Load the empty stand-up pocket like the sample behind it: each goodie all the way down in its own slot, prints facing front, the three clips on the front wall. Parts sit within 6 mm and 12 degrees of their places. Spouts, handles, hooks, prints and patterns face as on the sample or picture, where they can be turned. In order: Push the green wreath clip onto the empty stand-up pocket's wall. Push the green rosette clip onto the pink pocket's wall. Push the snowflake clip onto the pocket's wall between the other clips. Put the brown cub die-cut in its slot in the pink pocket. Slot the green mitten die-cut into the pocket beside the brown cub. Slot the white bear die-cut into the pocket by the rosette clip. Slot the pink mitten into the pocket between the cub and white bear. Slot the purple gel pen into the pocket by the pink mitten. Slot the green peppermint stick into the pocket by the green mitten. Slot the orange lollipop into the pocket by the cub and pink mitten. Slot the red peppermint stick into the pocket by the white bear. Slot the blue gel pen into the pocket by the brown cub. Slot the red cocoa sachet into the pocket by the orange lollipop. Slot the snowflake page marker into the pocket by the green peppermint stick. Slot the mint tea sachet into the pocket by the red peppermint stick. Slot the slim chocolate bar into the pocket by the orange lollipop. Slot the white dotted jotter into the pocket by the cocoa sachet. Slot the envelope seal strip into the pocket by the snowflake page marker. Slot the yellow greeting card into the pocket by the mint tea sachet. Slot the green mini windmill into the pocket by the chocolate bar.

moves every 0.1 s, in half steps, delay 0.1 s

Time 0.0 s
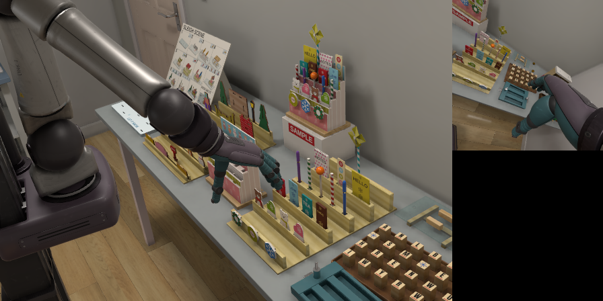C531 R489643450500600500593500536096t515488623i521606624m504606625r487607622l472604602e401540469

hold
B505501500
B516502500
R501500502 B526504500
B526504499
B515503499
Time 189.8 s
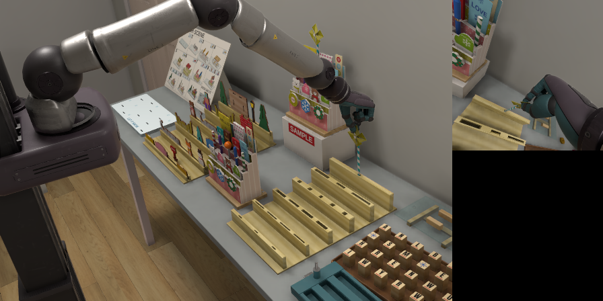C531 R565676554504600502589495545000t515541625i517552626m507543571r490540563l479539557e482567503

R468424507t501507498m500500497
R435422520500500503500r500501498l500501498
R405424531498500504500
R387426537496500505500m500501499
R380430537r499501499
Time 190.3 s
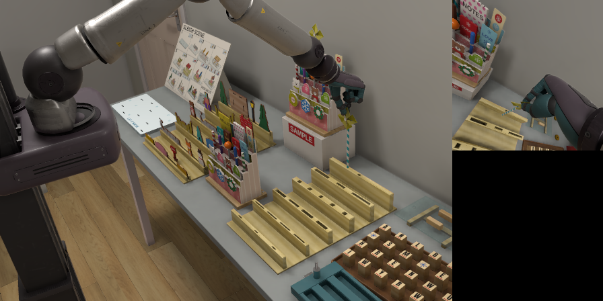C531 R557661557504600502589496545000t515541625i516552626m507543567r490541560l479540554e476551506

R378432539498500504500
R378432539
R380434537
R377434537498500501500
R377436537
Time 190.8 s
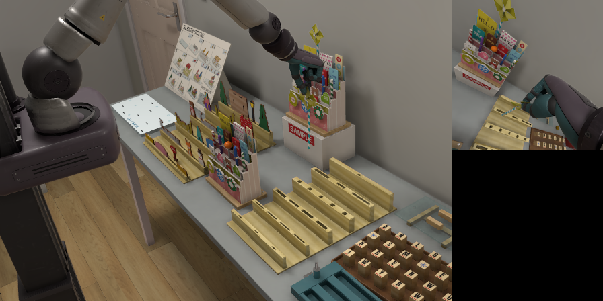C531 R532647565502600501589498545000t515541625i516552626m507544567r490541559l478540554e456530519

R375436538
R375438538
R374442540500500500500
R374448540502500499500
R373458542503500498500
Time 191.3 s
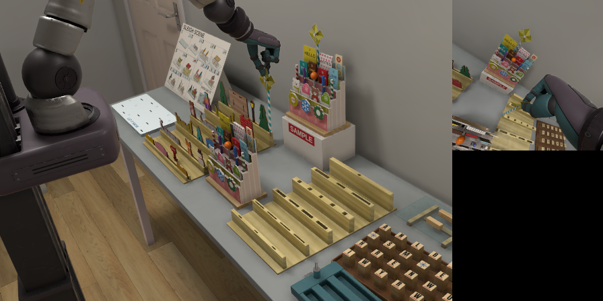C531 R506634574502600501589498545000t515541625i516552626m507544567r490541559l478540554e431517527

R377470540502500496500
R391488536
R409502530500500497500
R442516520
R467520510502500499500
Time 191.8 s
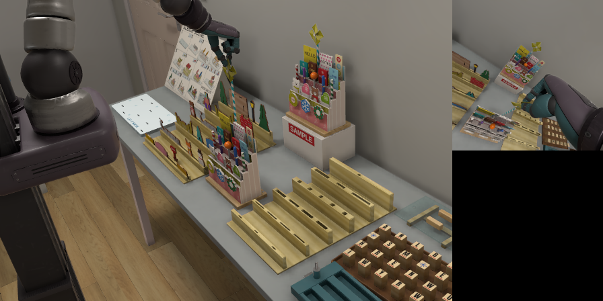C531 R481629582504600502589495545000t515541625i516552626m507544567r490541559l478540554e406514533

R487516503
hold
hold
hold
hold
hold
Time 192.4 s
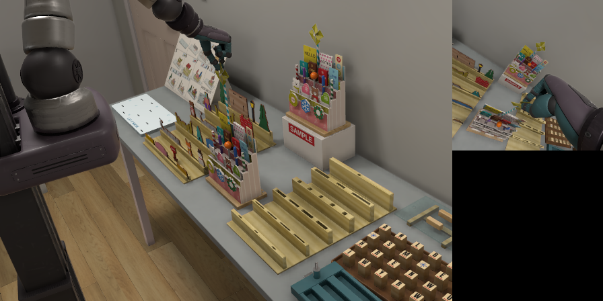C531 R477632584505600503589495545000t515541625i516552626m507544567r490541559l478540554e401516537

hold
R499500496
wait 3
R496502495503508498500
R498510497505514496500
R502528499
R507546502
R510560503500502497500
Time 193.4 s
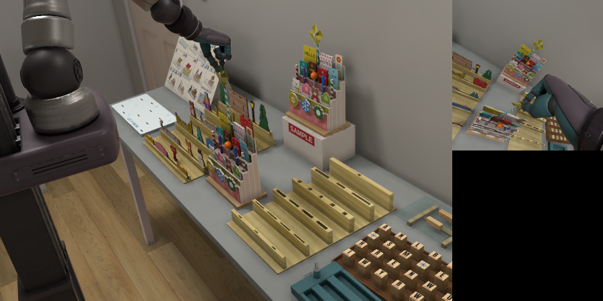C531 R477633584506600504592493540000t515541625i516552626m507544567r490541559l478540554e397519541

R508562501
R503550500
R499534498
R498518497
hold
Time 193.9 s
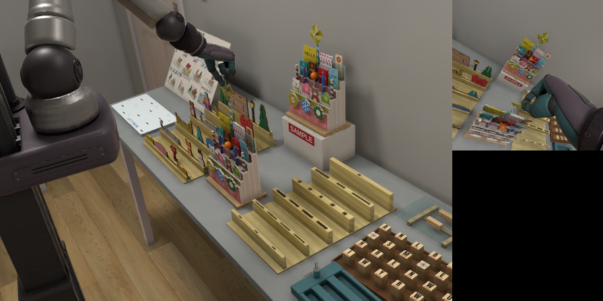C531 R479645585507600504592492539000t515541625i516552626m507544567r490541559l478540554e397528552

hold
hold
R498524497500496500500e499524521
R499548498500494500500e499544538
R499556498500494500500e503554543
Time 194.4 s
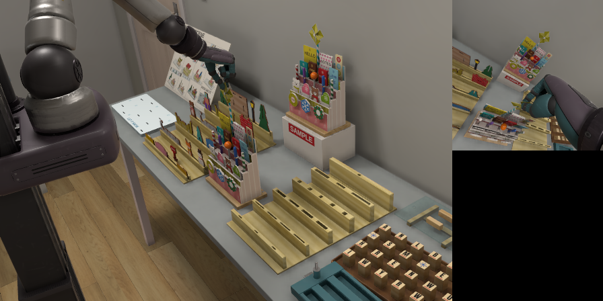C531 R479648584507600504591492540000t515541625i516552626m507544567r490541559l478540554e397530553

R500542500e502542532
R500522497e501524517
R499508496e499512508
Rt502507498i501494498e500504503
hold
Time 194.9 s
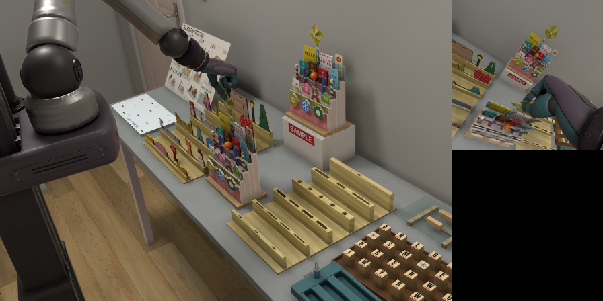C531 R479655585507600504591492541000t515541625i516552626m507544567r490541559l478540554e397537559

hold
hold
R494498495
R492498493t501505498i501495498
R491498492t500502500i500498500
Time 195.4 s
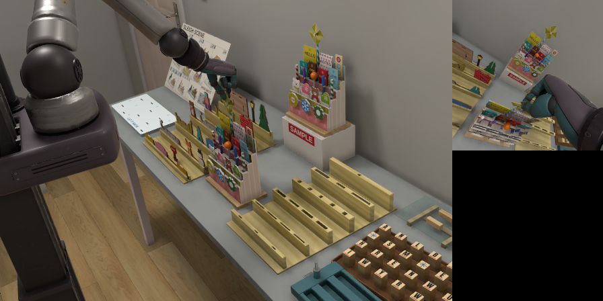C531 R479655585507600504591492541000t515541625i516553626m507544567r490541559l478540554e397537559

Rt500499500i500501500
R496496495t500497500i499503500
R498494497t500495500i499505500
R498488497t500484499i498516499m500499503r500500502l500500502
R499484498t500487500i499513500m500500502
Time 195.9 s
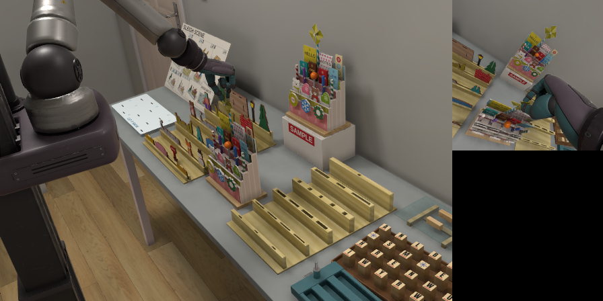C531 R478655584507600504591492541000t515537625i516557626m507544567r490541559l478540554e396537559

R500470497t500491500m500500502
R498460494t500497500m500500502r500500502l500500502
R489456476500498503500t500493500i500507500r500500502
R477464454496498505500m499500502r500500502
R469482428495498506500m499500502r500500502l501500502
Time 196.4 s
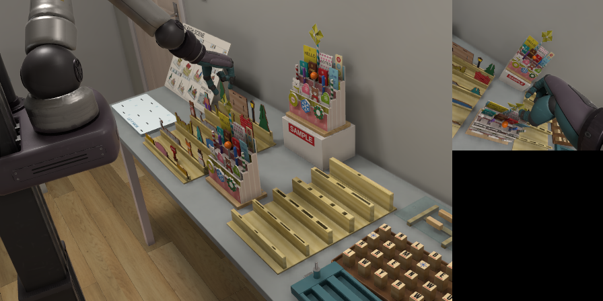C531 R477648583507600504590492542020t515523625i515572626m507544571r490541563l478540557e396531554

R464500411495498506500m500500503r500500502e490478477
R462516405498496504500e483500498
R463526407m500500502r500499501l500499501
R465526419500498500500r500499501
R470522432500498497500
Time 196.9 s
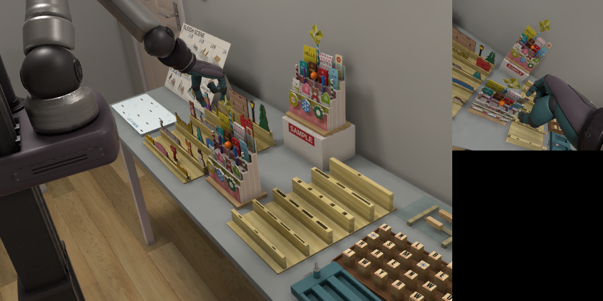C531 R470649565503600502590496544025t515519625i515575626m506544574r490541565l478540559e394527550

R478516452
R484510467l501500500
R492506481
hold
hold
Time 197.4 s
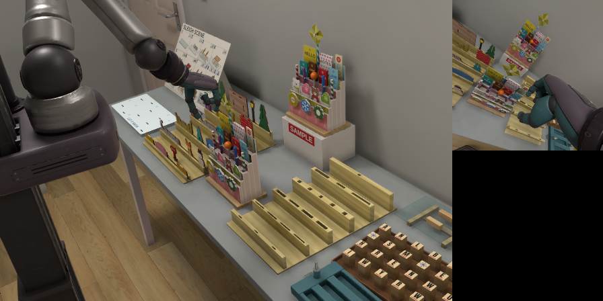C531 R466652557505600502589495545025t515519625i515575626m506543574r490540566l479539559e391531554

hold
hold
hold
hold
hold
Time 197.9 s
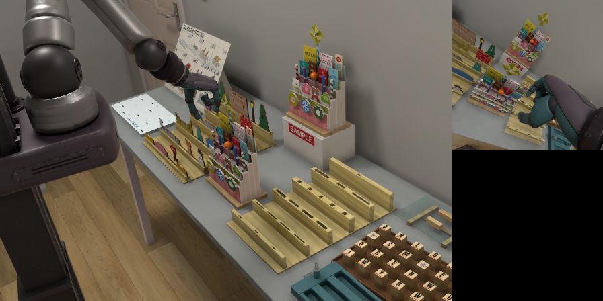C531 R466653557505600502589495545025t515519625i515575626m506543574r490540566l479539559e391531554

hold
hold
hold
hold
hold
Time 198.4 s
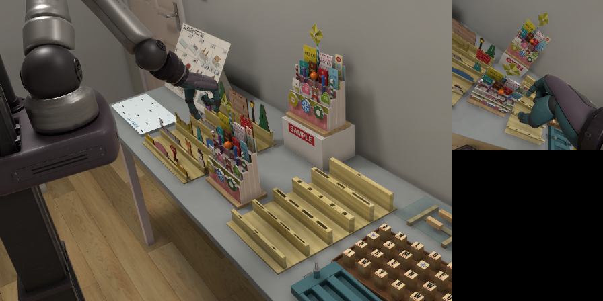C531 R466653557505600502589495545025t515519625i515575626m506543574r490540566l479539559e391531554

done
